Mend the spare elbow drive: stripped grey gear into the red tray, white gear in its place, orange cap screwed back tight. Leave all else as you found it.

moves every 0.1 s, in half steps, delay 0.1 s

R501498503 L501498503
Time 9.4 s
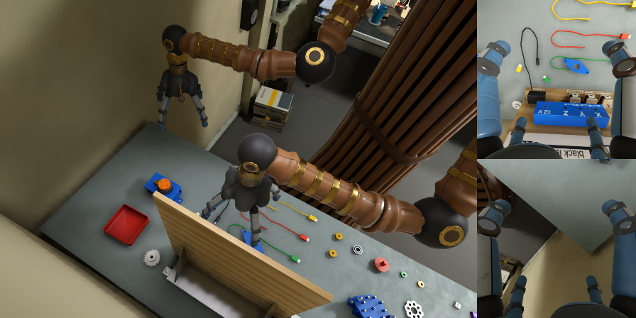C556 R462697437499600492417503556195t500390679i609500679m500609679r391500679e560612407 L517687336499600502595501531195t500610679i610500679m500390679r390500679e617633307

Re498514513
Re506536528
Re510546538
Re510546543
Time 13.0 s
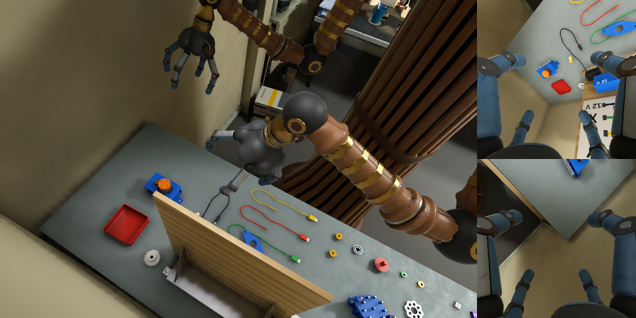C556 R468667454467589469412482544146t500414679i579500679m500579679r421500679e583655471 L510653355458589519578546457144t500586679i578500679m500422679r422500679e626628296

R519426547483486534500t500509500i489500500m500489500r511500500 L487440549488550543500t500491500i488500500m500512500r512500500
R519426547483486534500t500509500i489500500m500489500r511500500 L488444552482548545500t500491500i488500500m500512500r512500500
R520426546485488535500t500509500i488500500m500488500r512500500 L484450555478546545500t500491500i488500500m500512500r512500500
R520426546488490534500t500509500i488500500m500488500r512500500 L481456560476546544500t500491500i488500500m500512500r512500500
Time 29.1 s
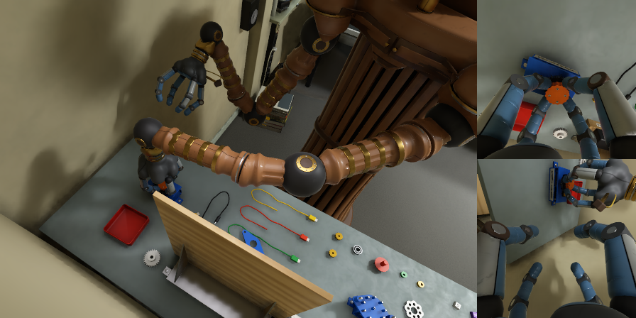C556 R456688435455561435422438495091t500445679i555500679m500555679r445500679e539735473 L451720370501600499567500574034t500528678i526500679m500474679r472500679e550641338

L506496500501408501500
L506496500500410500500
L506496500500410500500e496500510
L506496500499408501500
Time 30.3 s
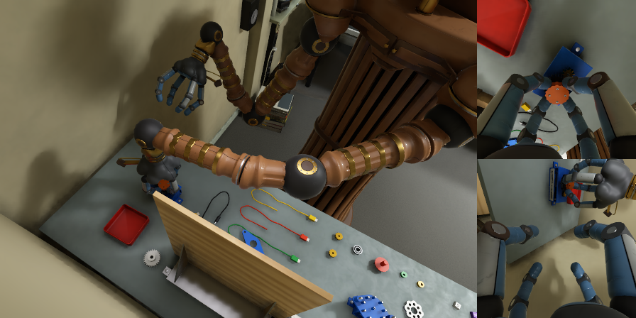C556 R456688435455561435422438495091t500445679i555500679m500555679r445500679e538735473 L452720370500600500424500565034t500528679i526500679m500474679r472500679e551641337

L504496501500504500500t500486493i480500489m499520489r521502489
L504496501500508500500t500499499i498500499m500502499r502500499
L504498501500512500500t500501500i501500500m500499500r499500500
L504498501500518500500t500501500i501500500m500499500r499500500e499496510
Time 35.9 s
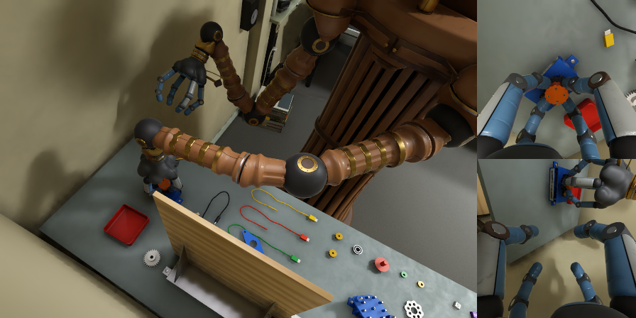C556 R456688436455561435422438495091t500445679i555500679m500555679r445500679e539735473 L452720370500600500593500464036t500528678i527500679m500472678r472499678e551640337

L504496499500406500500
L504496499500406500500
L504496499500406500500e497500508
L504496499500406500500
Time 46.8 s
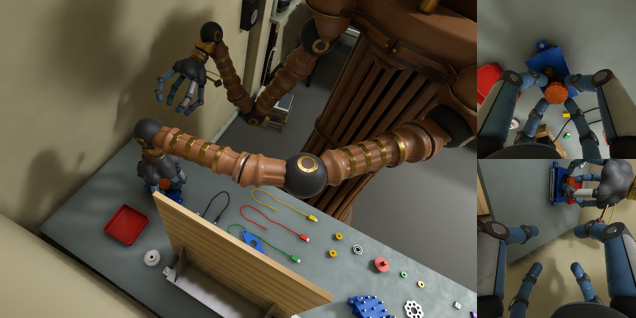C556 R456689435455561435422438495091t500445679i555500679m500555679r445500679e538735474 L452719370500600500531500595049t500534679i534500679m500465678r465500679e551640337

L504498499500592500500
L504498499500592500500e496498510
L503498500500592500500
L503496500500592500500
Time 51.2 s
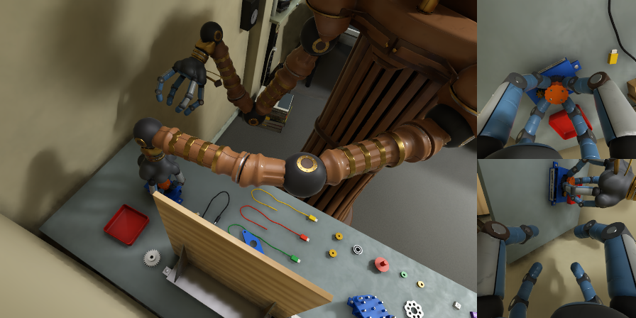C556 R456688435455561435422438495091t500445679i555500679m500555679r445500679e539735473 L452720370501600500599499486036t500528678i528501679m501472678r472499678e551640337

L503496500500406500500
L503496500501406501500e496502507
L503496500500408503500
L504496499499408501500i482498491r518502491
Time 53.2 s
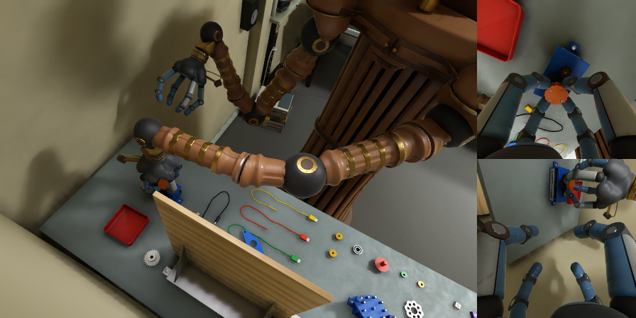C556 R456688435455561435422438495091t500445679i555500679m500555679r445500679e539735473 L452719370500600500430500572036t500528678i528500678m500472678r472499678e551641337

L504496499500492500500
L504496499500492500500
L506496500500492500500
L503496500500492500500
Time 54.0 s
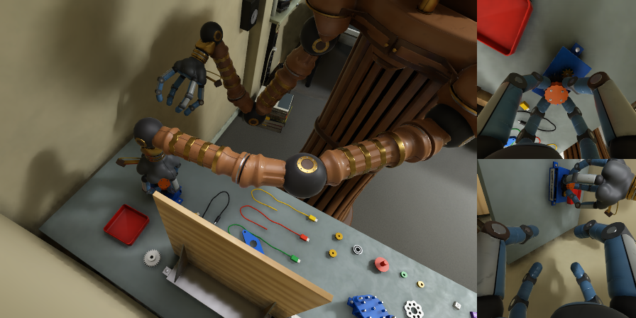C556 R456688435455561435422438495091t500445679i555500679m500555679r445500679e539735473 L452719370500600500422500563036t500528678i528500679m500472678r472499678e551640337

L504496499500492500500
L506496500500492500500
L504496499500492500500
L503496500500492500500
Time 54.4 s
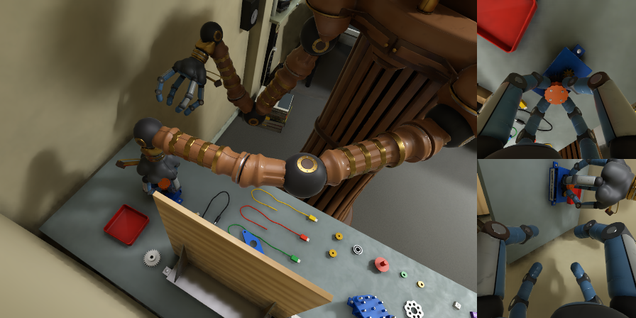C556 R456688435455561435422438495091t500445679i555500679m500555679r445500679e539735473 L452719370501600500418500558036t500528678i528500678m500472678r472499678e551640337

L504496501500492500500
L503494503499492501500
L500490517500496503500e497532517
L497488525e499564530
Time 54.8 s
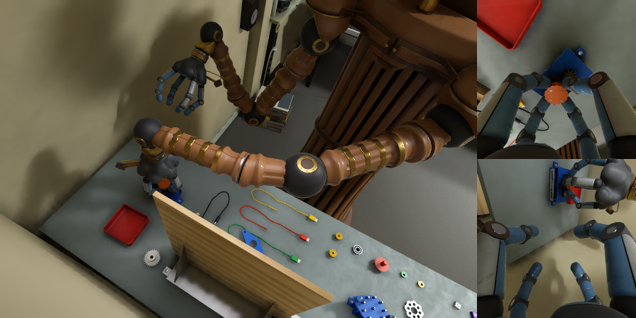C556 R456688435455561435422438495091t500445679i555500679m500555679r445500679e539735473 L451719371500600499415500553037t500526678i529499679m501470679r473498678e551643337

L499488521501496501500e502578538
L504492504501490501500i481502491m498519491r516502492e503580537
L508498492500488500500e504560530
Le501528521
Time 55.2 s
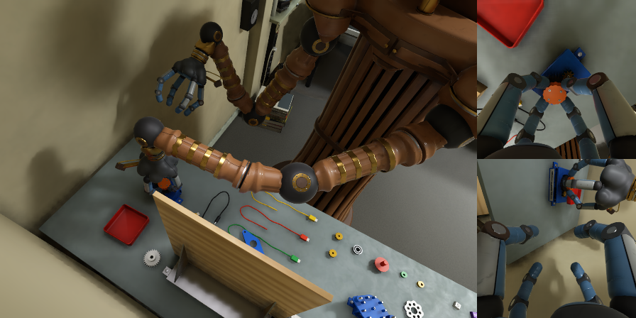C556 R456688435455562435422438495091t500445679i555500679m500555679r445500679e539735473 L451719371500600501413499548036t500526677i529499679m502470679r474498678e552656341

L506498497i481499491m498517492
L504498499500500500500
hold
hold
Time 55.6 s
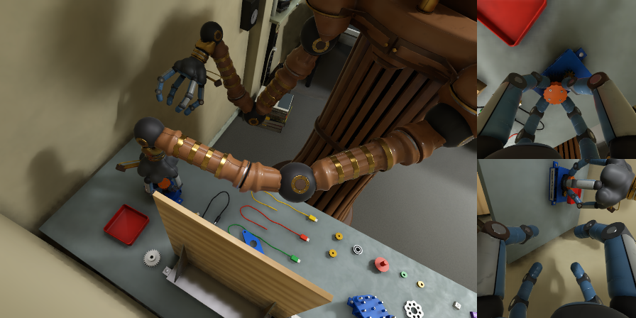C556 R456688436455561435422438495091t500445679i555500679m500555679r445500679e539735474 L451719371500600500412500547036t500526678i529500679m502470679r473499678e552660343

L504498499500502500500t500494497i490499495m499509496r509501496
L506498497500506500500t500499500i499500500m500501500r501500500
L506498497500512500500t500501500i501500500m500499500r499500500
L504498499499518499500t500501500i502500500m500498500r499499500
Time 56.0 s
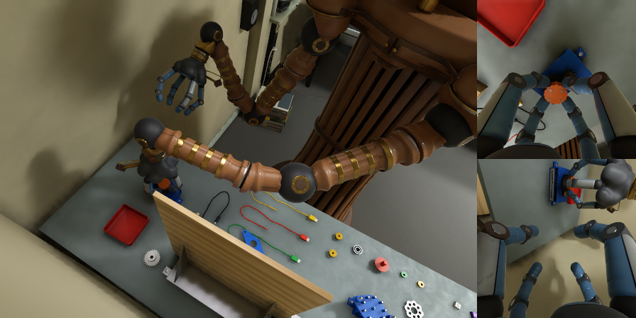C556 R456688436455561435422438495091t500445679i555500679m500555679r445500679e539735473 L452719370500600501413500550038t500528678i530500680m502470679r472500679e552660343

L504500499499532499500t500501499i502500499m500498499r499499499
L504500499500552500500t500502499i502500499m500497499r498499499
L504498499500572500500t500505500i504500500m500496500r495499500e499478493
L504496499500588500500t500506500m499497500r494500500e497462486
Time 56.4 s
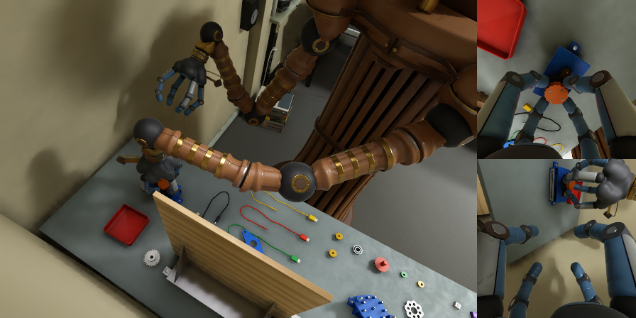C556 R456688435455561435422438495091t500445679i555500679m500555679r445500679e539735473 L452719370501600500440501580045t500531678i533500679m502466678r469499678e552658342

L503496500501594501500t500504501r496501501
L503496500501596501500i501500500e494480497
L504498501500596500500
L503496500500594500500m499500500
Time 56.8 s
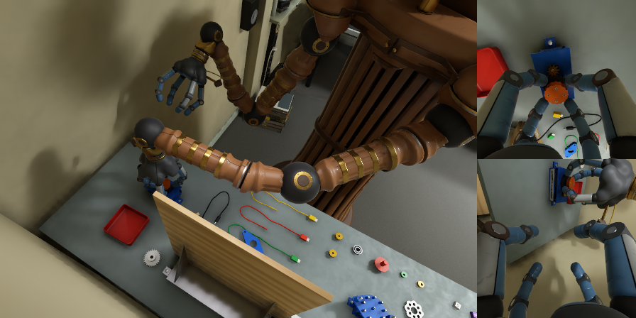C556 R456688435455561435422438495091t500445679i555500679m500555679r445500679e539735473 L452719370500600499500501600051t500535679i535500679m501465679r465500679e552654339

L503498500501594499500
L503496500501594499500
L503498500500596500500e496486504
L503498500500596500500
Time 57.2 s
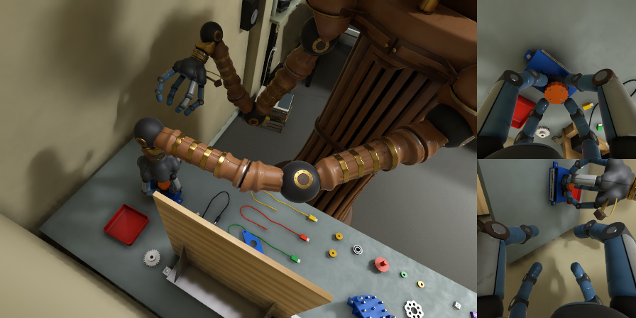C556 R456688435455561435422438495091t500445679i555500679m500555679r445500679e539735473 L452719370500600500567500575051t500535679i535500679m500465679r465500679e552653339

L504496499500594500500
L504498501500594500500
L503498500500594500500e494486506
L503498500501596499500
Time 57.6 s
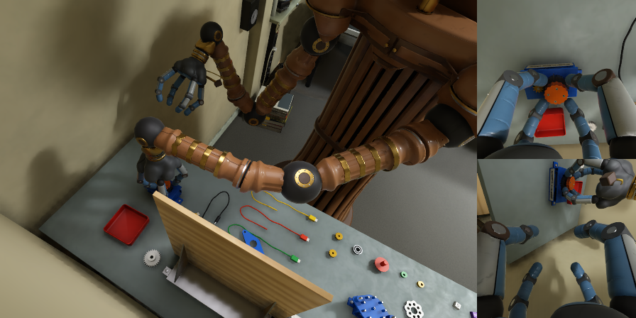C556 R456688435455561435422438495091t500445679i555500679m500555679r445500679e539735473 L452719370500600499599500510051t500535679i535500679m500465679r465500679e552651338

L504496499501596499500
L504498501500594500500
L503498500500594500500
L503498500500596500500e497488506
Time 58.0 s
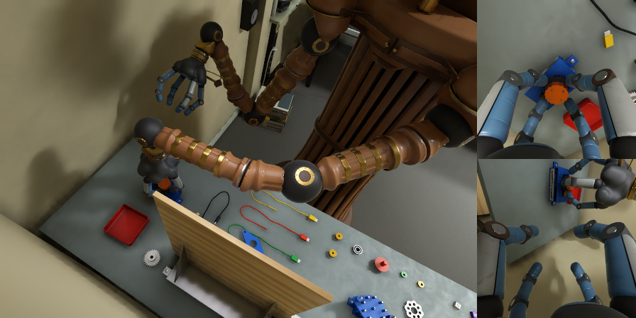C556 R456688435455561435422438495091t500445679i555500679m500555679r445500679e539735473 L452719370500600500575500434051t500535679i535500679m500465679r465500679e551649338

L504498501500596500500
L504496499500594500500
L504496499500594500500
L504498499501592501500e496494504
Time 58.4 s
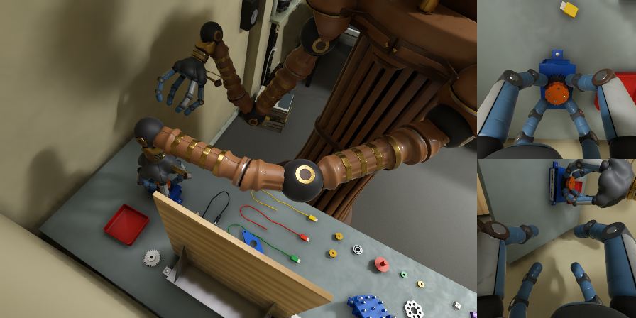C556 R456688435455561435422438495091t500445679i555500679m500555679r445500679e539735473 L452719370500600500511500401051t500535679i535500679m500465679r465500679e551648337

L503498500500592500500
L503496500500590500500
L503498500500590500500
L504498499500590500500e499494504
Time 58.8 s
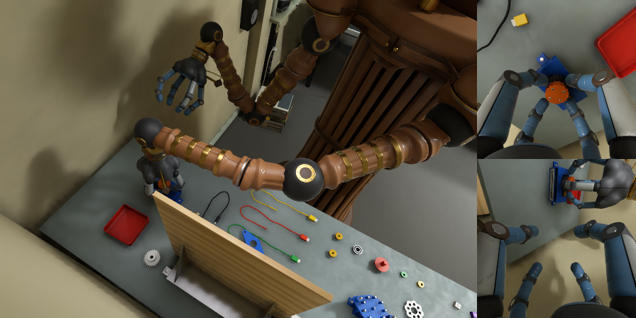C556 R456688435455561435422438495091t500445679i555500679m500555679r445500679e540735473 L452719370500600500452500412051t500535679i535500679m500465679r465500679e551647338

L504498499500590500500
L503496500501574501500
L503498500501536501500
L504498499500508500500
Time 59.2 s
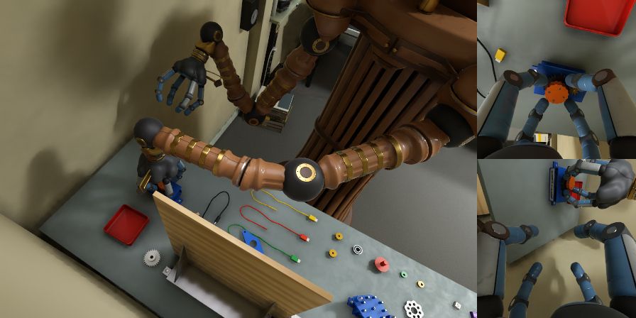C556 R456688435455561435422438495091t500445679i555500679m500555679r445500679e539735473 L452719370500600500411500455051t500535679i535500679m500465679r465500679e551646337

hold
hold
L503498500499496501500t500495500i494500500m500504500r505500500
L503498500500492500500
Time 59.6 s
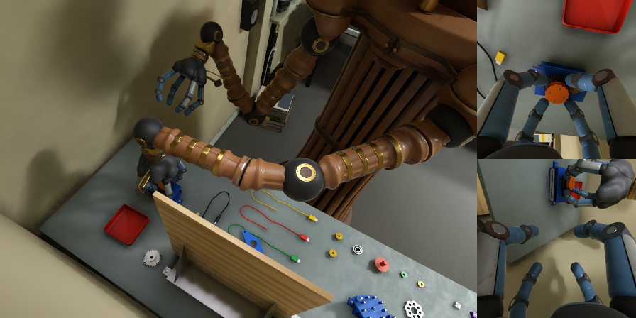C556 R456688435455561435422438495091t500445679i555500679m500555679r445500679e539735473 L452719370500600500411500454049t500534679i534500679m500466679r466500679e551646337

L503498500500488500500t500495500i494500500m500504500r505500500
L503498500500484500500t500495500i494500500m500504500r506500500
L504498501501468501500t500495500i494500500m500504500r506500500e497494503
L504498501501448501500t500501500i499500499m500504500r501500499
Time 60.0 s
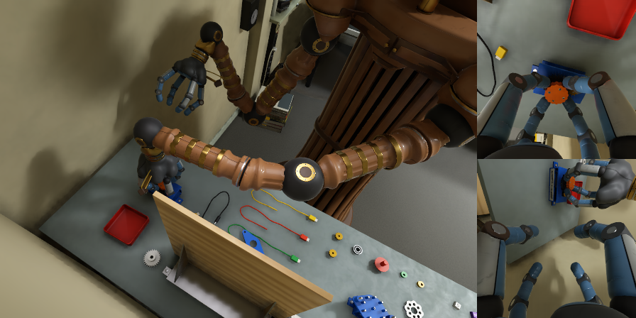C556 R456688435455561435422438495091t500445679i555500679m500555679r445500679e539735473 L452719370500600500417500445039t500529679i529500680m500470679r471500680e551646338

L504498499500428500500t500501499m500501500
L506500500500414500500t500489495i484500492m500513494r516501493
L503498500500410500500t500480490i471499485m500525486r529501485
L503498500500408500500t500474486i462499477m500534479r538501477
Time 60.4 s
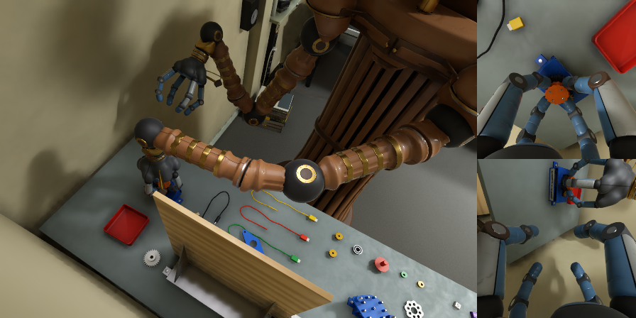C556 R456688435455561435422438495091t500445679i555500679m500555679r445500679e539735473 L452719370500600500460500408036t500528678i527501679m500472678r472499679e551647337

L504498501500408500500m499534479
L504496501500408500500
L503496500500408500500
L503496500500408500500e496502513
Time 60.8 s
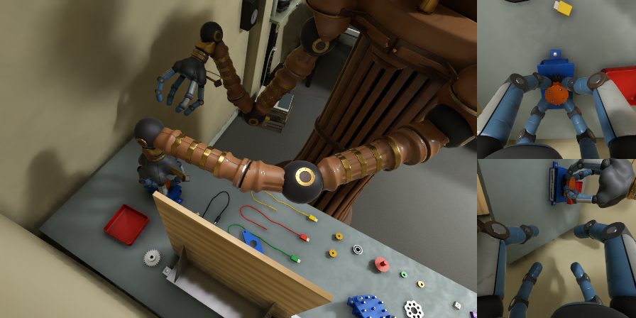C556 R456688435455561435422438495091t500445679i555500679m500555679r445500679e539735473 L452719370500600500538500407034t500527678i527500679m501473678r473499679e552650338

L503496500500408500500
L503496500500408500500
L503496500500408500500e499504510
L503496500500408500500
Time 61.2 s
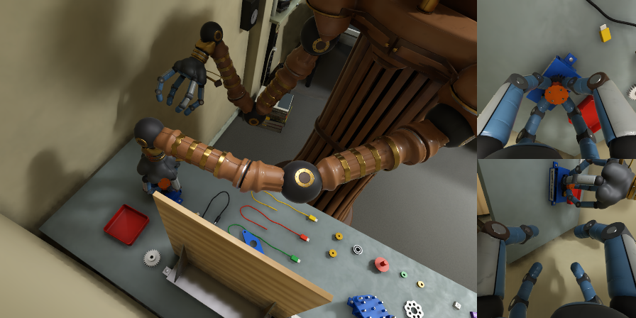C556 R456688436455561435422438495091t500445679i555500679m500555679r445500679e539735473 L452719370500600500585500447034t500527678i526500679m501473678r473499679e552651338

L503496500500408500500
L503496500500408500500e497502511
L504496499499408501500
L504496499499408501500
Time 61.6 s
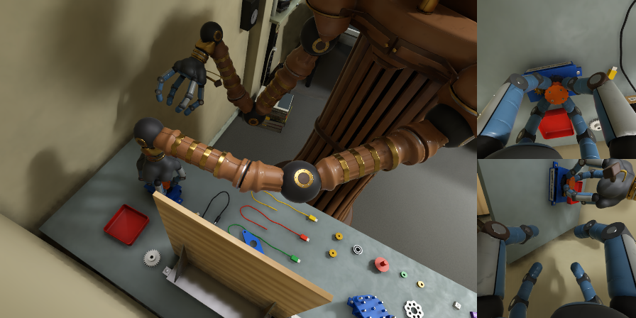C556 R456688435455561435422438495091t500445679i555500679m500555679r445500679e539735473 L452719370500600500599500515034t500527678i527501679m501473678r473499679e552652339

L504496499500408500500
L504496499500408500500e497502511
L503496500500408500500
L504496499500408500500
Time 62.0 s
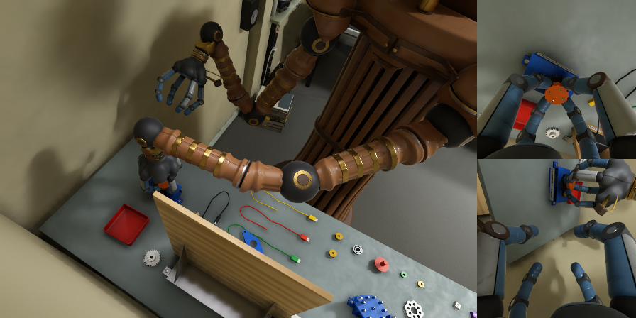C556 R456688436455561435422438495091t500445679i555500679m500555679r445500679e539735473 L452719370501600500565500576034t500527678i527500679m501473678r473499679e552654340

L506496500499406501500
L506496500499404501500m499532480e499506507
L504494499500404500500
L504494499500404500500
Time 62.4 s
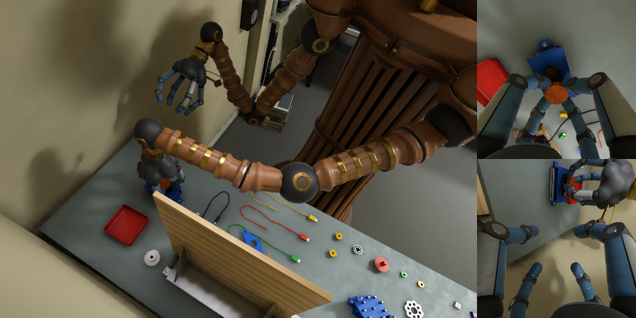C556 R456688435455561435422438495091t500445679i555500679m500555679r445500679e539735473 L452719370500600500498500600034t500527678i527501679m501473678r473499679e552656340

L506494500499404501500e496504510
L504492501499404501500
L504492501500410500500e497524528
L504490501500418500500e497536540
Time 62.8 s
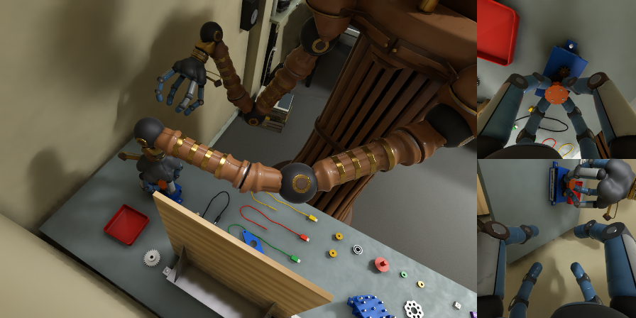C556 R456688435455562435422438495091t500445679i555500679m500555679r445500679e539735473 L452719370500600500425500567034t500527678i527500679m501473678r473499679e552660343

L504490501500434500500e497528537
L506498500499466499500e499512527
L506502500497492500500
Lt500477487i465499478m499531481r535501478
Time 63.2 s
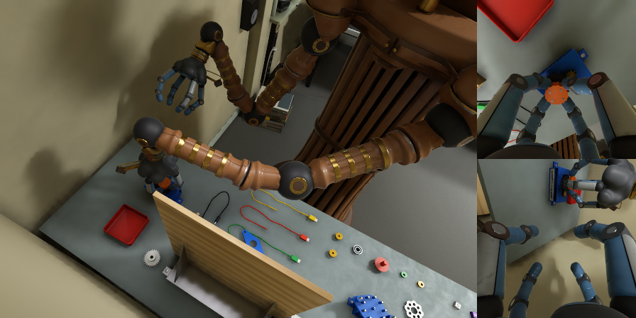C556 R456688436455561435422438495091t500445679i555500679m500555679r445500679e539735473 L452718370500600501409500541034t500527678i526500679m500473678r473499679e553665347

L503498500t500483491i472499485m499523488r528501485
Rt500501500i499500500m500499500r501500500 L503488500i473499485
Rt500505499i493500499m500493499r507500499 L506468500
R503498492504498501500t500501500i499500500m500499500r501500500 L516452496501504501500r528500484
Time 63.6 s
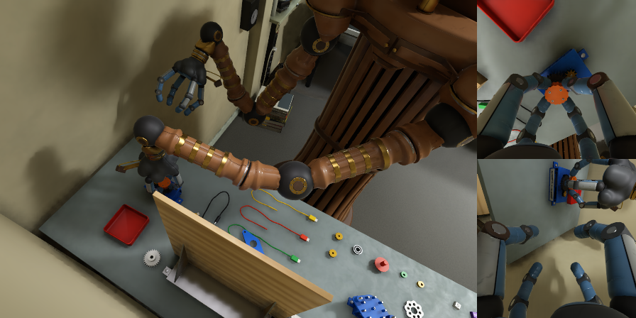C556 R456688435455561435422438495090t500445679i554500679m500554679r446500679e539735473 L452717370500600500409500541035t500527678i527500679m500472678r472499679e553665347

R501502473513492504500t500506498i492500498m500492498r508500498e487494510 L538448482506510506500
R500504458518486507500t500499500i502500500m500502500r498500500e479492521 L559456469511514508500t500481490i469500482m500526485r532500481
R500506452523482508500e469486528 L571468466517518514500t500478489i466500480m500530483r535500479
R498506451527480507500t500498501i504500501m500504501r496500501e461480534 L572478467521520518500t500476487i463500477m500533480r538500476
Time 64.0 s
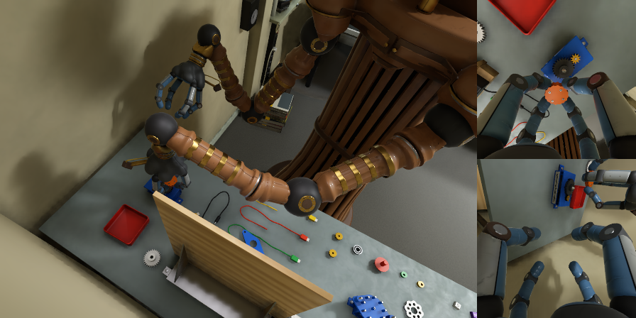C556 R456690427459568439426436479084t500448678i551500678m500551678r449500678e535733477 L462706365492599507414490550034t500527678i526500679m500472678r473499679e561674332

R498506453527478507500e452472543 L572482467520522520500
R498506456527478507500e448468544 L573482466518522521500
R500506458527476507500e441462543 L581482464516526518500
R501504459527474507500e438456540 L588482457509530514500
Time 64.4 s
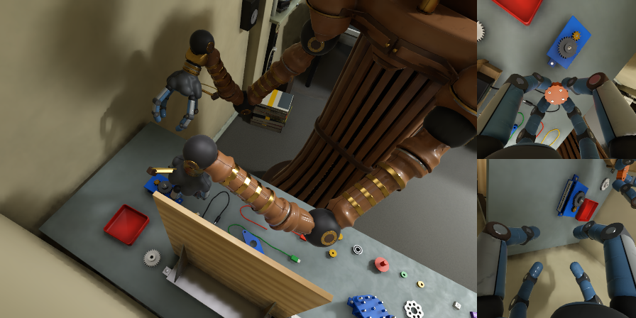C556 R455692419464577447433439457086t500447679i553500679m500553679r447500679e527728484 L476702359479596521425471559034t500526678i526500679m500472678r473498679e574687322

R500504460525474506500e436450536 L593480454500534511500e568524443
R500504460525474503500e435446528 L596476454494536509500e570492421
R500504460525472503500e435444520 L599476454493536507500e576470404
R498502459523470503500e434436521 L600478453494536506500e583456399
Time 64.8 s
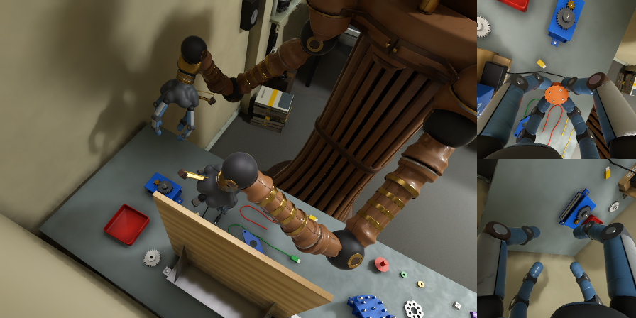C556 R454694410470586458446449433086t500447679i553500679m500553679r447500679e513718492 L496698349476594525446466577034t500526678i526500679m500472678r473498679e591693308

R498502459521472501500e431426527 L600476453494536506500e589446399
R498504462523472500500e428414527 L600476453493534504500e596436404
R500504463523470500500e429408520 L599476454493532504500e600428411
R501502462521468499500e432402514 L595476456496530504500e604422420
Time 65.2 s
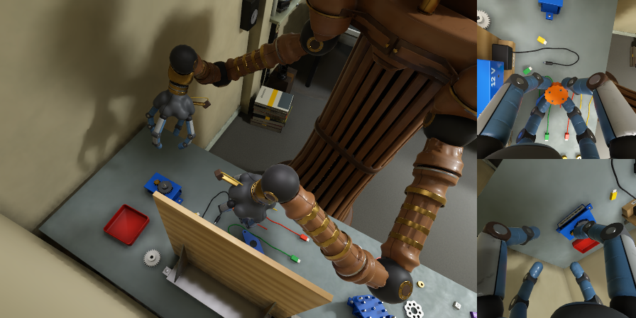C556 R454697401479593470466464413086t500447679i553500679m500553679r447500679e494696499 L519692338476594524472469591034t500526678i526500679m500472678r473498679e617679282

R501502459520468497500e435398506 L583480462497524503500e593434440
R498504459520470497500e438396495 L571484469499518501500e575464464
R498504459518470496500e443394483 L555488476500512500500e558474476
R498504456517468494500e449394475 L540490480500508500500e548466477
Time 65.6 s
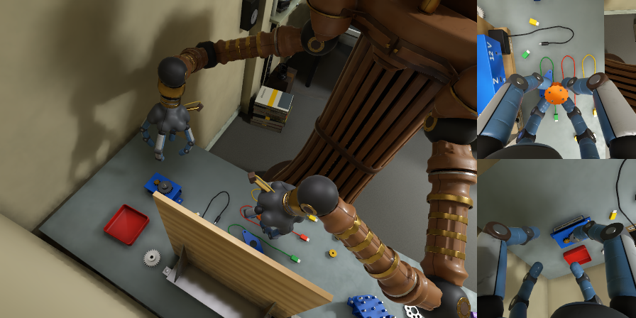C556 R453699393486597481485478404086t500447679i553500679m500553679r447500679e483679499 L534689332477594525485471595034t500526678i526500679m500472678r473498679e632670273

R498504456517466494500e455396463 L523494489t500479488i466499480m499529483r535501478e528474486
R498504453516468493500e462404451 L508496497t500481490i469499483m499526486r532501481e507490496
R497506452516468493500e472432435 Lt500483491i473499485m499523488r529501484
R497508449513468493500e481466425
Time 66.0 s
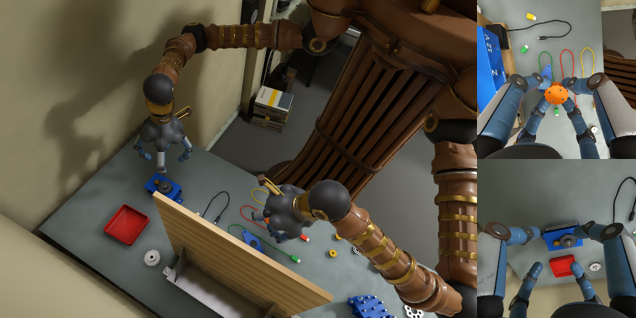C556 R453700384494600492508492401086t500447679i553500679m500553679r447500679e473656492 L537688330477594526488471595034t500526678i527500679m500472678r473499679e639665270

R498512445511468494500e487482419
R500516446510470496500e491486424
R501522459506482497500
R501524476
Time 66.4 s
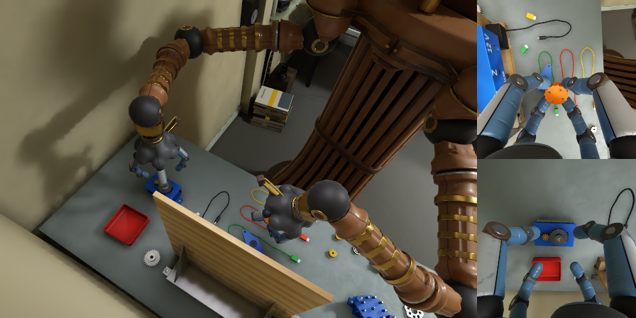C556 R452704372500600500531500405086t500447679i553500679m500553679r447500679e470650476 L537688329478594526488471595035t500526678i527499679m500472678r473499679e638665270

R501514490
R501504499
hold
hold
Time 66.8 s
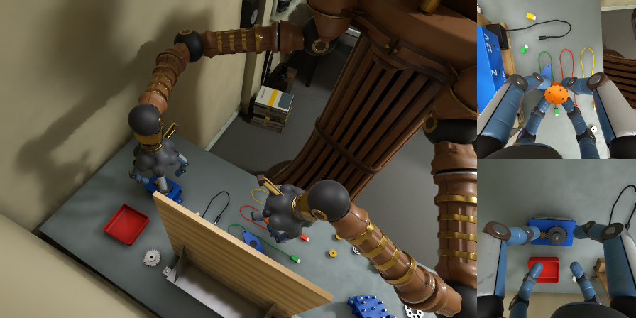C556 R452707370500600500531500405086t500447679i553500679m500553679r447500679e470651472 L537688330478594526488471595035t500526678i527499679m500472678r473499679e638665270

hold
Li472500484r529500483
hold
L500500503
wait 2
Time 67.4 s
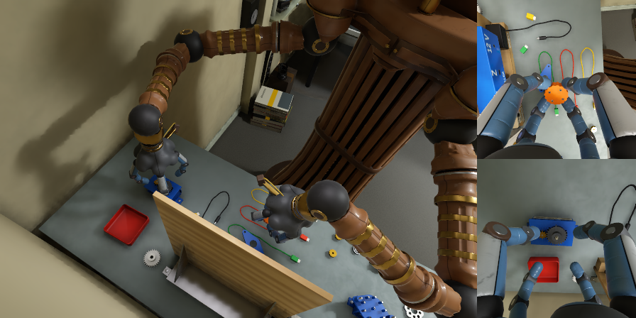C556 R452707370500600500531500405086t500447679i553500679m500553679r447500679e470651472 L537688330478594526488471595035t500526678i527500679m500472678r473498679e638665270

hold
R501510501t500505500i496500500m500496500r504500500
R501524501
R503536503500498500500t500505500i496500500m500496500r504500500
R503542503t500505500i496500500m500496500r504500500
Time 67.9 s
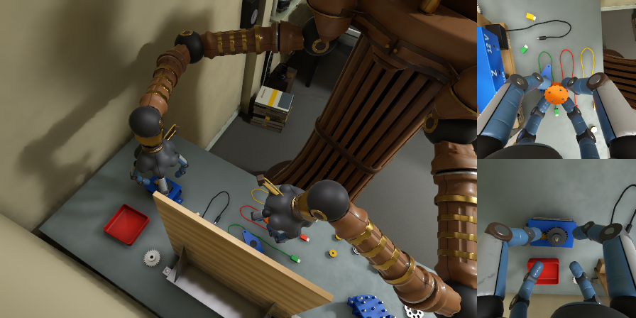C556 R452710370500600500531500405079t500451679i550500679m500550679r450500679e470653472 L537688330478594526488471595035t500526678i527500679m500472678r473498679e638665270

R503544500t500505500i496500500m500496500r504500500
R501540501t500505500i496500500m500496500r504500500
R501534501499500501500t500505500i496500500m500496500r504500500e503512497
R501528501t500504500i496500500m500496500r504500500
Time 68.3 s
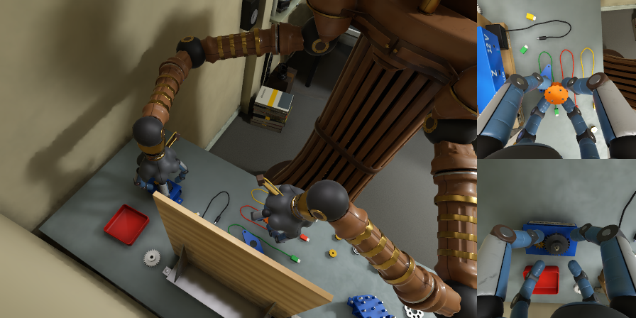C556 R452720370500600500532500405069t500457679i546500679m500546679r454500679e471658472 L537689330478594526488471595035t500526678i527500679m500472678r473498679e638665270

R501520501t500505500i496500500m500496500r504500500
R504516501t500504500i496500500m500496500r504500500
R501508501t500504500i496500500m500496500r504500500
Rt500504500i496500500m500496500r504500500 Lt500484491m500522488r529499483
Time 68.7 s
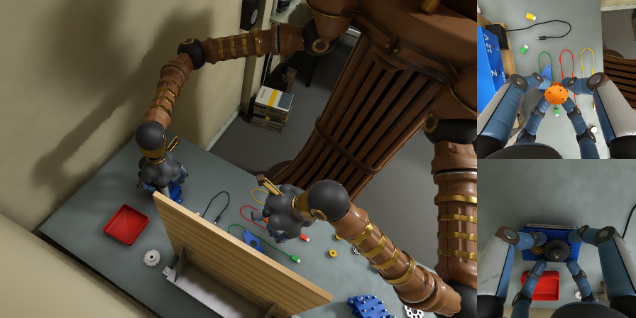C556 R452724370500600500532500405057t500464678i541500678m500541678r459500678e472660473 L537688330478594526488471595035t500526678i527500679m500472678r473498679e638665270

Rt500504500i496500500m500496500r504500500
Rt500499500i496500500m500496500r504500500
R503508500i496500500m500501500r504500500 L501498501
Ri496500500r504500500
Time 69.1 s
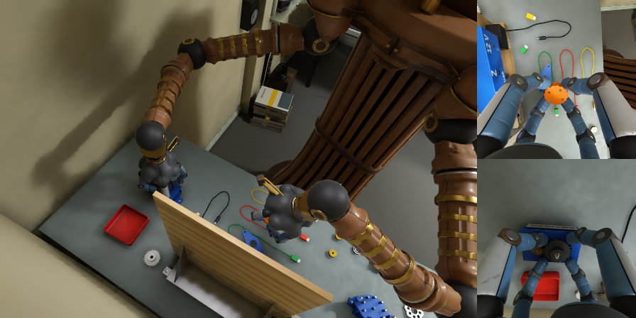C556 R452724370500600500532500405053t500465679i537500678m500538678r463500678e472660473 L537689330478594526488471595035t500526678i527500679m501472679r473497679e638665270

Ri496500501r499500501
Rt500499501
Rt500501500i499500500m500499500r502500500
Rt500504498i496500498m500494498r507500497
Rt500506498i493500497m500491497r510500496
